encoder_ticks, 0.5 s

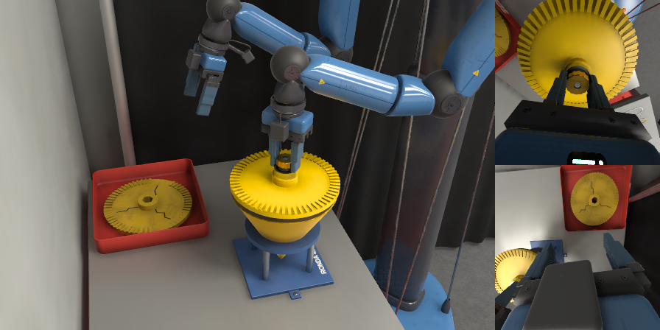R joints 28 -6 130 0 -105 0, 393 -385 359, 28 -16 -95, -48 -88 0, 94. L joints -47 18 91 0 -109 58, 394 -122 298, 0 0 -100, -19 98 0, 38. Torso joints 842. Base. Camera 1176 433 941, -63 -53 -56, -65 76 0
2371,1981,3530,2047,849,2048,94,1511,2254,3084,2045,808,2707,38,842,0,0,2048

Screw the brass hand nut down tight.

2370,1979,3533,2047,849,2048,94,1512,2253,3086,2047,803,1987,27,842,0,0,2048
